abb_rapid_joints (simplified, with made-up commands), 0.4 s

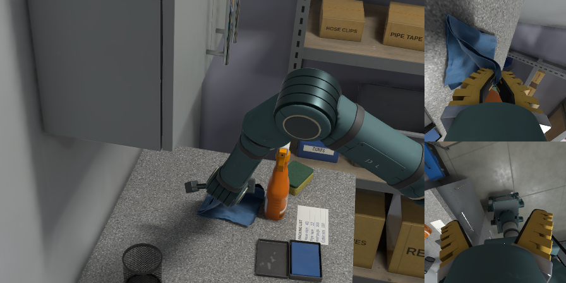R joints -43 37 -9 104 -14 52 44, 459 75 248, 0 0 -100, 0 -100 0, 87. L joints 114 34 34 111 74 35 -59, 233 655 97, 79 14 -60, 59 14 80, 1. Torso joints 185. Camera -905 384 1058, 78 22 -59, 31 -95 5
T_ROB_R: MoveAbsJ [-42.6,36.6,-9.4,103.8,-13.8,52.3,44.2], v10, fine, tool0;
T_ROB_R: g_MoveTo 87.0;
T_ROB_L: MoveAbsJ [114.4,33.9,34.3,111.0,74.2,35.1,-59.3], v10, fine, tool0;
T_ROB_L: g_MoveTo 1.0;
Set_torso [185.4];

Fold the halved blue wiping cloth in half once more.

T_ROB_L: MoveAbsJ [113.6,34.9,32.1,113.1,82.3,34.7,-66.7], v50, fine, tool0;
T_ROB_L: g_MoveTo 1.3;
